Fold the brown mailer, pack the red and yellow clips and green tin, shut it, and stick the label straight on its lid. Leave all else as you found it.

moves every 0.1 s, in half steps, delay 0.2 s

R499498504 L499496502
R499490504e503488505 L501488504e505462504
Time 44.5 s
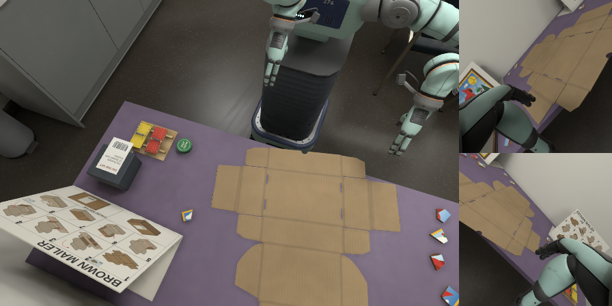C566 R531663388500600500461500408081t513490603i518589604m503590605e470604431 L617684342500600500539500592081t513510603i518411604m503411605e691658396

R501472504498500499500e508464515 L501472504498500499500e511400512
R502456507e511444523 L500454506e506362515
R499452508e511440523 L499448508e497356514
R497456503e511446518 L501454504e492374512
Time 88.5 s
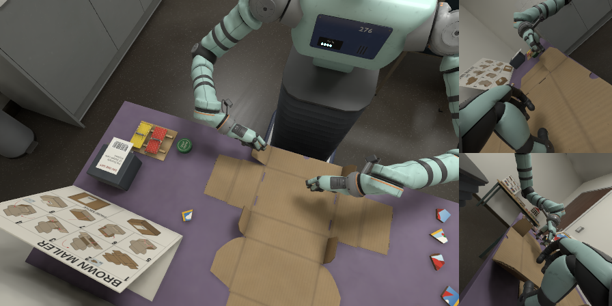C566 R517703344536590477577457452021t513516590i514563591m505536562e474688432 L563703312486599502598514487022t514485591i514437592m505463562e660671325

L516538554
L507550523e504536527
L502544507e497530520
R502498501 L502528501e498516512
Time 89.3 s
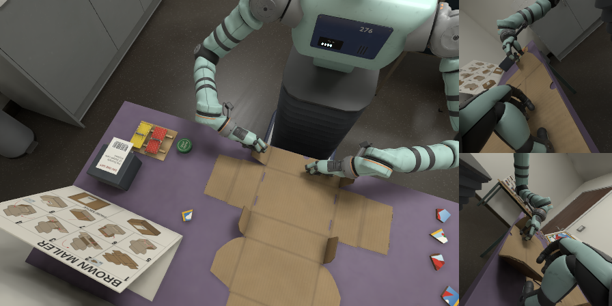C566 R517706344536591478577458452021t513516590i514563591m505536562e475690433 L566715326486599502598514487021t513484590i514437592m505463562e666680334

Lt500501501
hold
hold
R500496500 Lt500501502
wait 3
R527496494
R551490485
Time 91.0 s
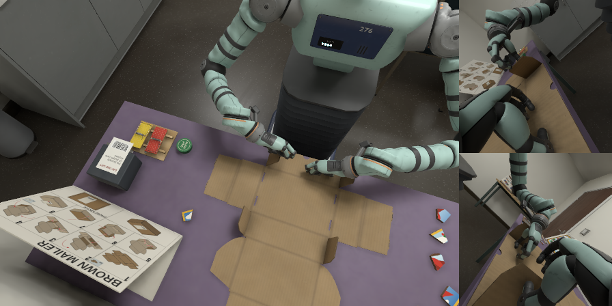C566 R539702336536591478577458452022t513515590i514563591m505536562e481694420 L566715326487599502598514487022t513484591i514437592m505463562e666680334

R523538495e527518501
R511526497e518512502 L502496501
R503518497e512506502 L504460499501500509500
R501514498e506504500 L509420499502500520500
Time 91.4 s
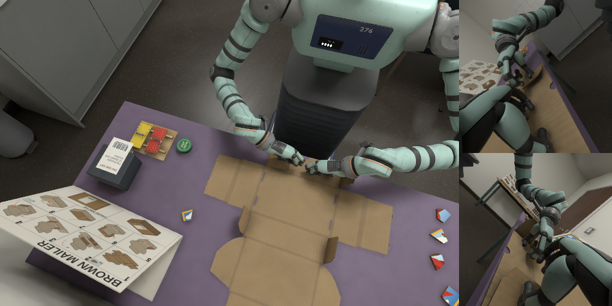C566 R546711334536590478577457452022t513516590i514563591m505536562e489700419 L567715326487599502598513487022t513485591i514437592m505463562e666680334

R501514498e508504501 L521408492503500524500t500499499
R501514498e508506503 L537416485505500523500
Rt500499501e509506505 L556432478505500523500
Rt500498501 L572452473503500522500
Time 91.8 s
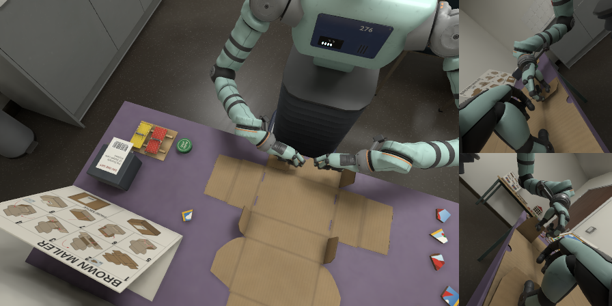C566 R546712334535591478578459452021t514516590i514563591m505536562e489699418 L570699325473596503595527487023t514485591i514437592m505463562e672675334

L577480473503500518500
L570510475503500511500
L541536484
L510550495
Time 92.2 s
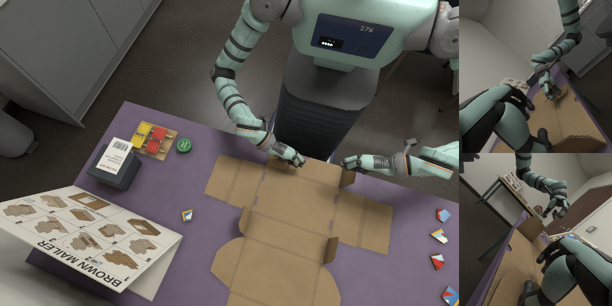C566 R546712334534591478578459452021t514516590i514563591m505536562e489699418 L585692320460591505591541488022t513485591i514437592m505463562e687670341

L498536499500500500500
Rt499498502 L497510501
hold
hold
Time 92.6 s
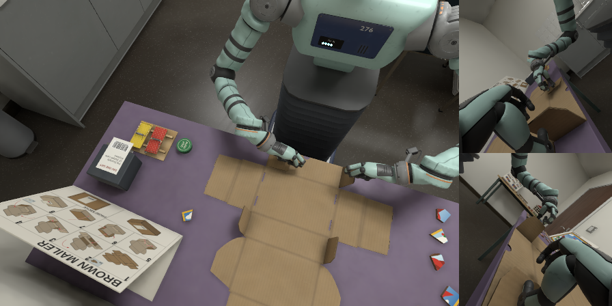C566 R546712333534591478578460452021t514516590i514563591m505536562e489699418 L588700319458591505590542488022t513485591i514437592m505463562e689674347

hold
hold
Rt499497502 L499498497
hold
Rt498497502
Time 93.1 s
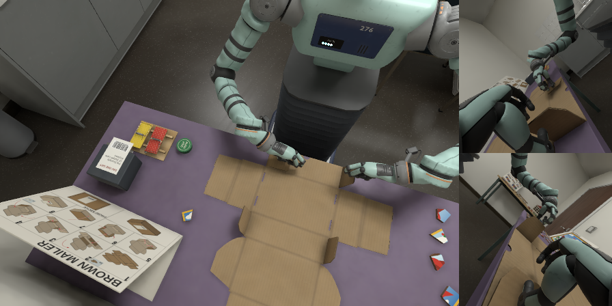C566 R546712334534591478578459452021t514516590i514563591m505536562e489699418 L588700319458591505590542488022t513485591i514437592m505463562e689674347

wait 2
Rt498496502 L471496511500502500500
L439496524
L430504527e452530480
L433514524
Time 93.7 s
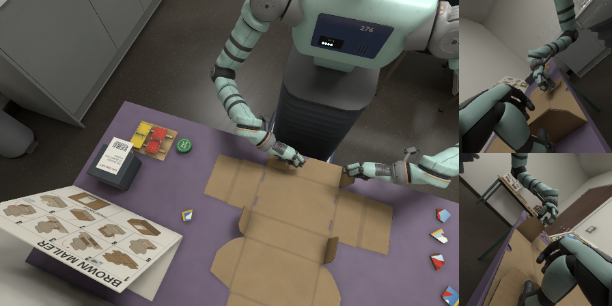C566 R546712334534591478577459452021t513516590i514563591m505536562e489699418 L585700320458591505590542488022t513485591i514437592m505463562e687674346

L442532521
L454546516
L471544511
Rt499496502 L485534506
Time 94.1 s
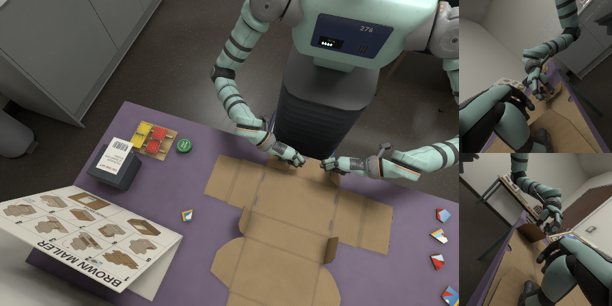C566 R546712334534591478577459452021t514516590i514563591m505536562e489699418 L571704325458591506590542487022t513485590i514437592m505463562e677682342

Rt499495502 L495520503
R500508500 L500502500
R492484504 L509474497
R480452510499498497500 L521444492
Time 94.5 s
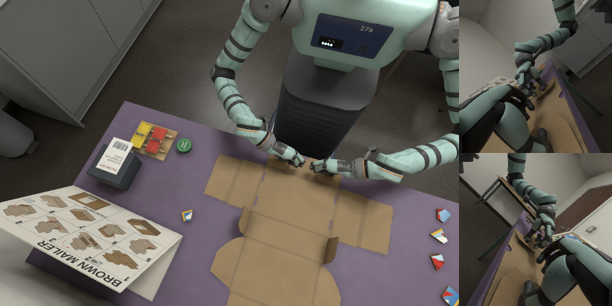C566 R546712334534591478577459452021t514516590i514563591m505536562e489699418 L566712327458591506590542487022t513485590i514437592m505463562e673686344

R466426514500498500500t500497501 L536426487499500496500
R454420516503500505500t501501500e447456489 L548422482499500491500
R445424513506500508500t501503499e446448486 L552426475499500489500
R438434509508500509500t501504498 L554436465499500489500
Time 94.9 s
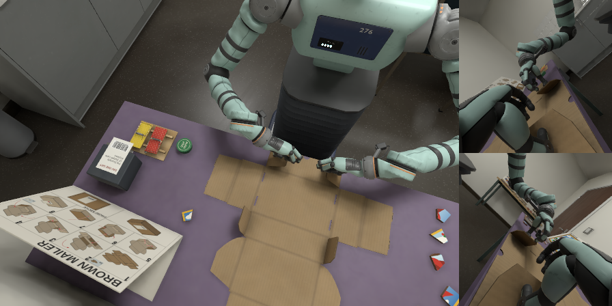C566 R542703335534591479578460452026t513512592i514563591m505536562e482695418 L571702324460592505591540488022t513484590i514437592m505463562e677679341

R425460496508502509500 L554464446500498487500
R415488482507504511500t500502499 L552492431500496487500
R409502476507506511500 L553504423500494487500
R408508474507506511500 L556508422498494487500
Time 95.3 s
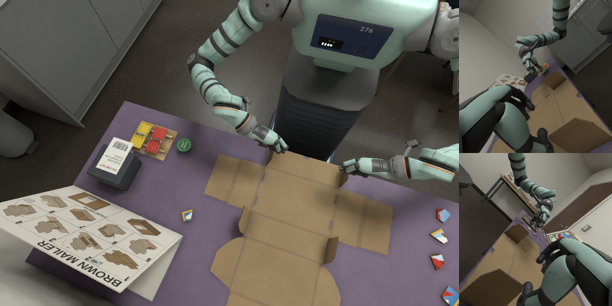C566 R527690336528595483580467449023t514515591i514563591m505536562e471683416 L583689316468595504594532488022t513484590i514437592m505463562e685665337

R406508473507506511500e487476487 L555510423498494487500
R408508474507506511500e489480484 L553510423498494487500
R409512476506506513500e489478482 L552510425498494487500
R413518477506508513500 L551516430498494487500
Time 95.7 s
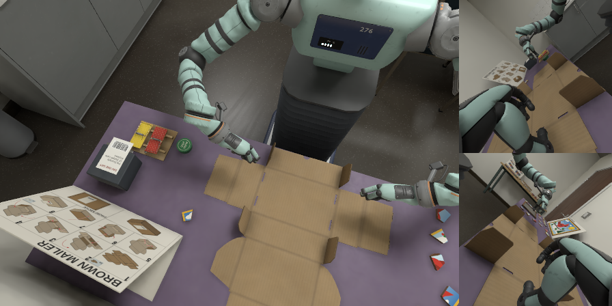C566 R503692329519597488580477444021t514516590i514563591m505536562e465674414 L597692295478598503597522493022t513484590i514437592m505463562e686659334

R431532486506506508500 L543532447497494491500
R451550496503502505500 L534550467497496495500
R467566504 L528564484
R479570508 L523568493
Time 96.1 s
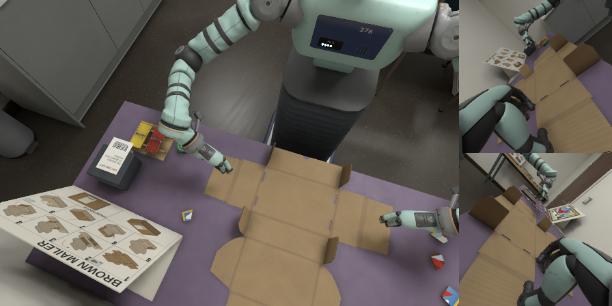C566 R487697325513599492579485440021t514516590i514563591m505536562e464672412 L607697282485599501599515496022t513484590i514437592m505463562e684659333

R489542507 L511542497
L504512501
R499498502
hold
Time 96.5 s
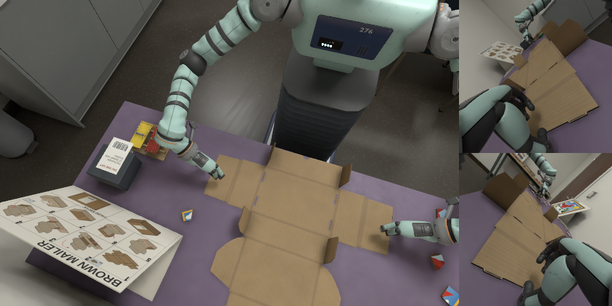C566 R482710326512599492579486440021t514516590i514563591m505536562e467677413 L611710279486599501599514497022t513484590i514437592m505463562e683665335

hold
hold
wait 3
R501516503499502502500 L501514504
R501532504 L501532504
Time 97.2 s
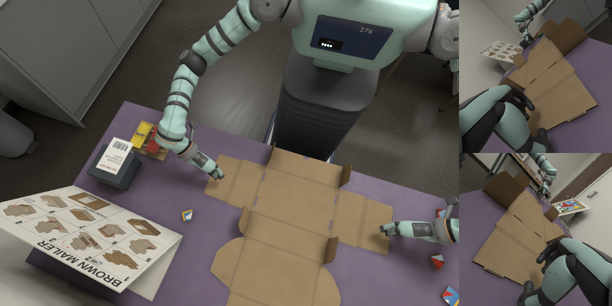C566 R481710326511599492579486440021t514516590i514563591m505536562e467677413 L612710279486599501599514497022t513484590i514437592m505463562e683665335

R503528503 L499528502
R506518500 L494518504
R516506497 L485508508
R525500494 L477500511
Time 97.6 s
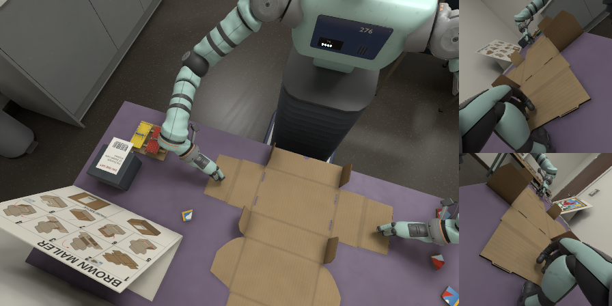C566 R482715326511599491578486439021t514516590i514563591m505536562e468679413 L611715280486599501599514497022t513484590i514437592m505463562e682668335

R519498494 L482498509
R511500497 L487498506
Lt502497499
Rt502504499
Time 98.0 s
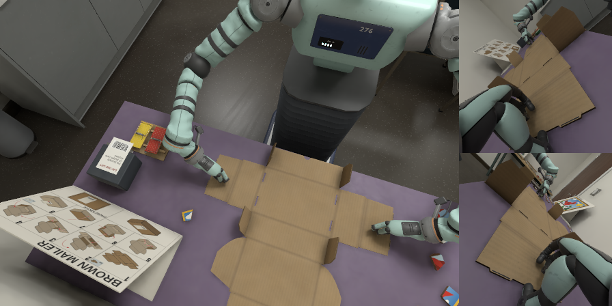C566 R485716325510599491578487439025t512513591i514563591m505536562e469680412 L608716281487599500599514497025t512487591i514437592m505463562e680669335

Rt502505499 Lt503495498
Rt502506499 Lt504494498
R505500497t503506499 L492500504499498502500
R504492499496500494500t503507498 L495492503500498506500t504493498
R504484499493500489500t503508498 L495484503500500513500t504492498
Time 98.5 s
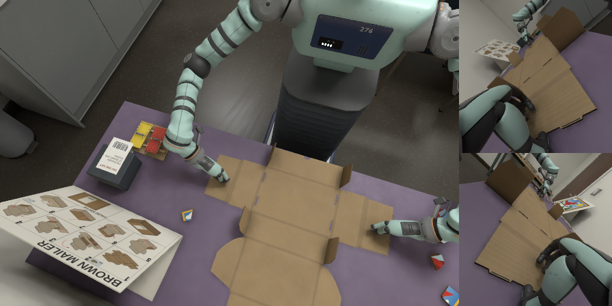C566 R485716325510599492578487439025t513512591i514563591m505536562e469680412 L608716281487599500599513497025t512488591i514437592m505463562e681669335

R506476500491502489500t503509497 L494476504499500515500t504492497
R508472501491502489500 L492472506501500515500t504491497
R513468500490500486500t504510497 L489466509501500515500t504490496
R518466497490500486500t504510496 L484464509501498517500
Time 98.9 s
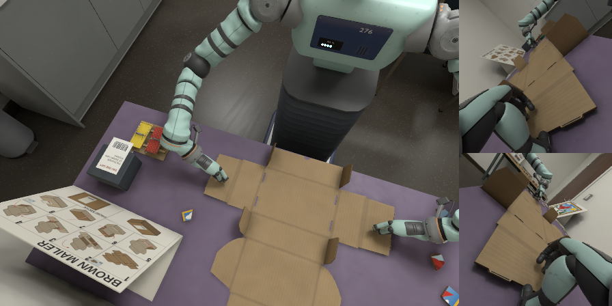C566 R485713325516598487577479440025t512512591i514563591m505536562e469680414 L608713281479598500598521497025t513488591i514437592m505463562e682669336

R516466497491500489500t501504499 L485466508501498515500t501497499
R516466497492500491500t498497501 L485466508501500511500t498504502
R518466496494500492500t498495502 L482466509501500511500t497505502
R521466494496500492500t498495502 L480466510501500509500
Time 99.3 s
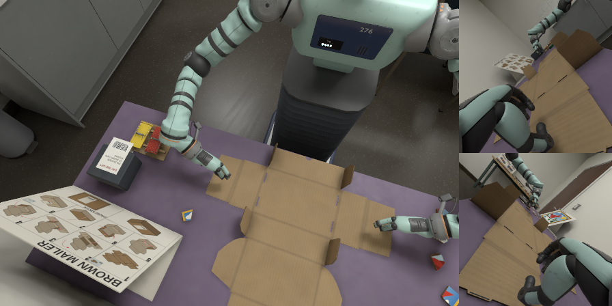C566 R489705323525595480575468442017t515520589i514563591m505536562e469681415 L604705282468595501595532497018t516480589i514437592m505463562e683669337

R513468498t499497501 L489468507
R499470504501500503500 L499466502499500496500
R482484509504500508500 L492460504498500487500
R468502513507500511500 L480454508499500478500
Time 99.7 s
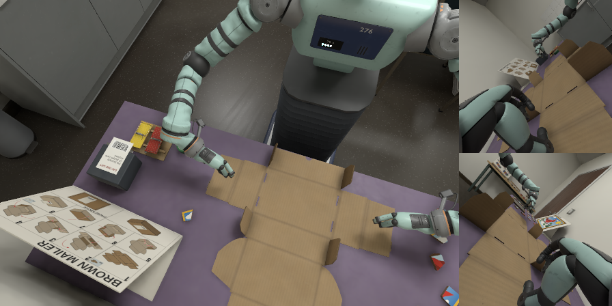C566 R492699323528594479574465443021t514516591i514563591m505536562e469680414 L601698283465594501594535497021t514484590i514437592m505463562e683668337

R459516516509500511500e494490498 L473448510501500473500
R456520517509500511500 L473450512499500472500
R473512512 L482468509499500483500
hold
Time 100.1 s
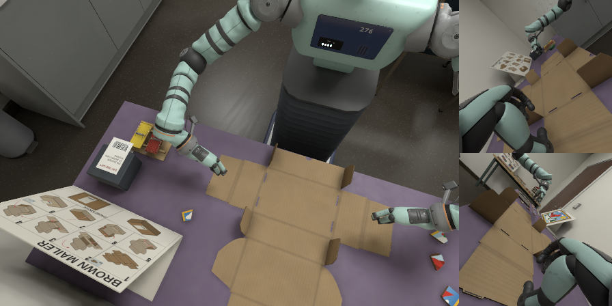C566 R483701326520597485577475441022t513516591i514563591m505536562e466676415 L597688285484599500599516497021t514484590i514437592m505463562e681656329

hold
hold
R502496501
hold
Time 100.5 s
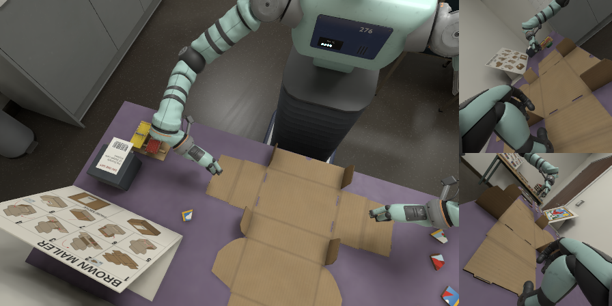C566 R482702326519597485577476441022t513516591i514563591m505536562e466676415 L596686285486599500599514497021t514484590i514437592m505463562e680654328

R502498501501500503500 L514510496
R504498499504500506500 L541536484
R506500500508502509500 L558556477
R509504499508502509500 L561560476500502500500
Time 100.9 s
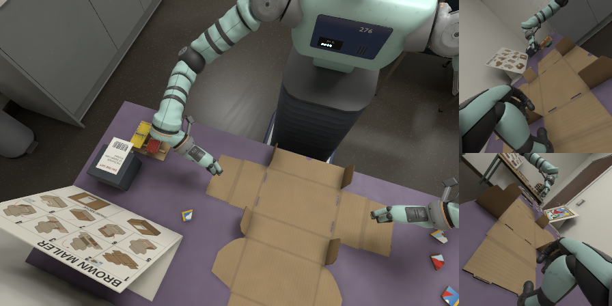C566 R482702326517598487577479440022t513516591i514563591m505536562e465675414 L600690283486599501599514497021t514484590i514437592m505463562e682656330

R506508500506500508500 L551556479
R504516501 L534550488498500499500
R499524502501500503500 L518542496
R499532502 L508540501
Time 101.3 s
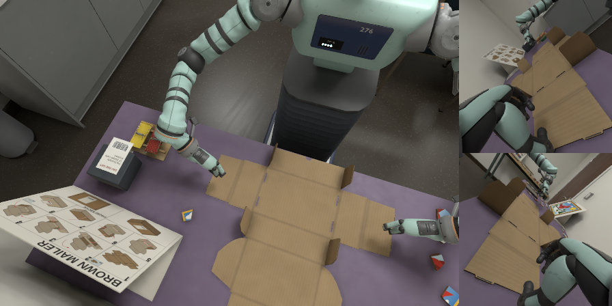C566 R483705326511599491578486439022t513516591i514563591m505536562e466675413 L611704279486599501599514496021t514484590i514437592m505463562e683662333

R499536502 L502538501
R499538504 L502538501
R501532503 L501532503
R504520501500500500500 L499522504
